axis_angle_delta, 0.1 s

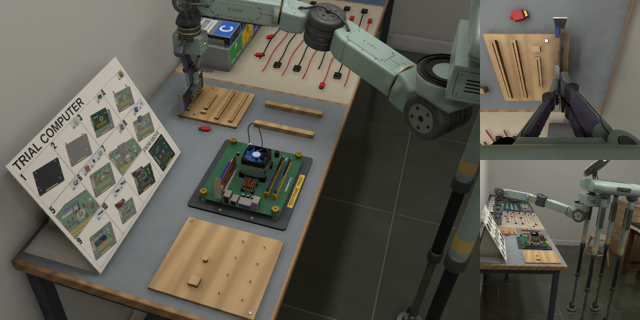R 886 -139 76, 0 0 -100, 100 -1 0, 1. Base. Camera 302 1089 936, 26 -71 -65, -94 -33 -1

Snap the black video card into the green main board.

position: 0.0 0.0 0.7; gripper: 0.0
base: 0.0 0.0 0.0
